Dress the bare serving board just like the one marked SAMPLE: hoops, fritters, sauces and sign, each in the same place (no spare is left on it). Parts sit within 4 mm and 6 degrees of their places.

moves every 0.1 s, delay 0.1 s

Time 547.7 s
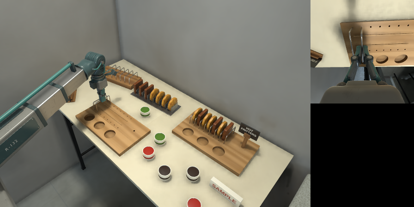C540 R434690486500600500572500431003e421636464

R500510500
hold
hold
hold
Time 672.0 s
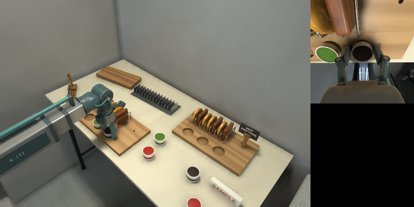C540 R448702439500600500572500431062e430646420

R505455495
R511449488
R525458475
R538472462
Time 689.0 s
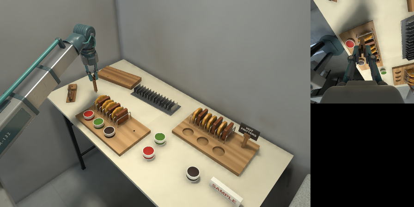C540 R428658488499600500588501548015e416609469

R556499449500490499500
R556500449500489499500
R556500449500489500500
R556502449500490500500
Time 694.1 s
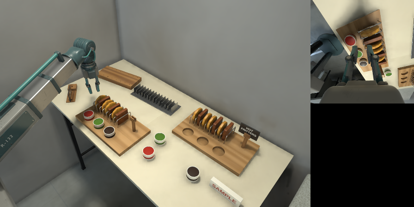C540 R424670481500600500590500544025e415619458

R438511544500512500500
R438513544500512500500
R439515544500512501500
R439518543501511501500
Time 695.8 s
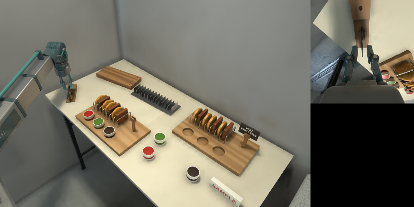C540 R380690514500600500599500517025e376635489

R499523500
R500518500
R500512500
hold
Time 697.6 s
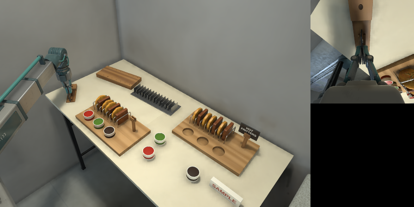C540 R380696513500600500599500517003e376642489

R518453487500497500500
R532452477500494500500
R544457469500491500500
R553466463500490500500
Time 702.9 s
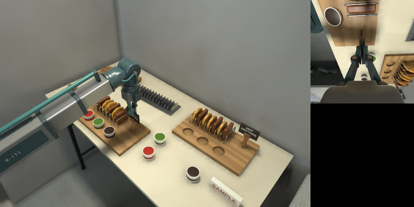C540 R477675444500600500569500572003e458623428

R500500500500500500518
hold
hold
hold
hold
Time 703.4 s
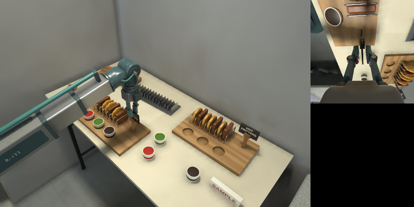C540 R477675444500600500569500572023e458623428

hold
R500499500
R500490500
R500480500500500500540
R500468500501500500540
R500459500500500500540
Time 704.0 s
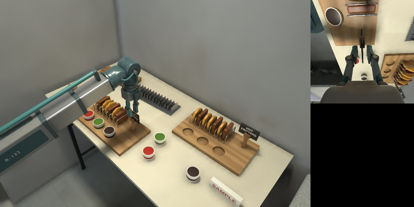C540 R477673444500600500569500572025e458621428

R500449500500500500540
R500443500500500500540
R500447500500500500538
R500457500
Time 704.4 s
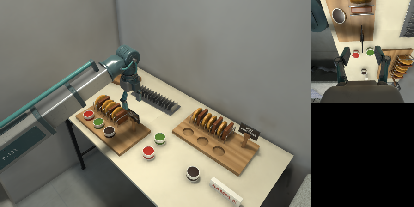C540 R477659444500600500569500572072e459609428

R500473500
hold
hold
hold
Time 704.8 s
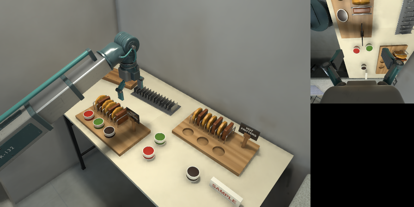C540 R477648444500600500569500572096e459600429

hold
hold
hold
hold
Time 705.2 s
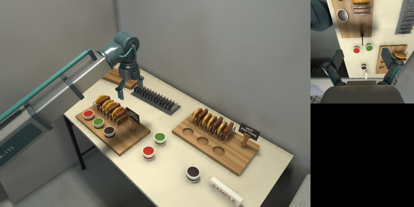C540 R477647444500600500569500572096e459599429

hold
hold
hold
hold
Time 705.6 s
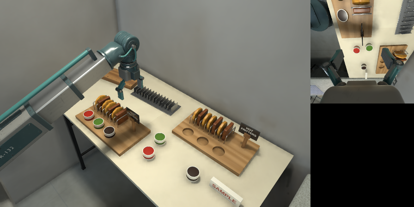C540 R477647444500600500569500572096e459599429

done
